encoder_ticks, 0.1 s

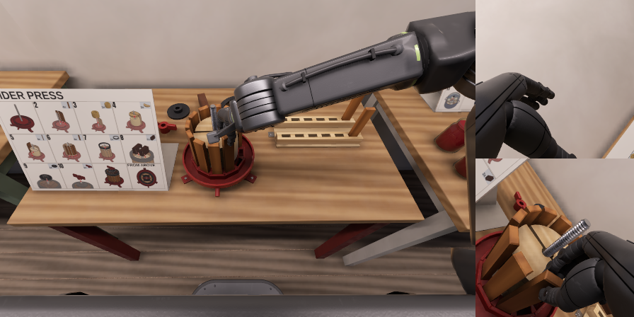R joints 110 23 -113 120 58 -58 86, 459 24 199, 1 3 -100, 91 42 2, 7, tips 13 28 105, 20 47 106, 6 50 105, -8 36 47, -18 35 43. L joints 85 106 -64 114 126 -37 -25, 451 405 419, 55 -27 -79, -71 34 -62, 81, tips 13 10 103, 18 -89 104, 3 -90 105, -11 -90 102, -24 -88 86. Torso joints 684. Base. Head 0 54. Camera 125 2 584, 58 0 -81, 0 -100 0
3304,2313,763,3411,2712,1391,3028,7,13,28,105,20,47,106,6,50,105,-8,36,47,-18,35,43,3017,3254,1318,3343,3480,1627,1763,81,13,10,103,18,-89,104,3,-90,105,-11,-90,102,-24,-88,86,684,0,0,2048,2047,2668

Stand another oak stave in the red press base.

3294,2312,758,3411,2697,1391,3035,0,14,42,100,18,39,102,5,45,103,-8,36,47,-18,35,43,3017,3254,1318,3343,3480,1627,1763,81,13,10,103,18,-89,104,3,-89,105,-11,-90,102,-24,-88,86,684,0,0,2048,2047,2667
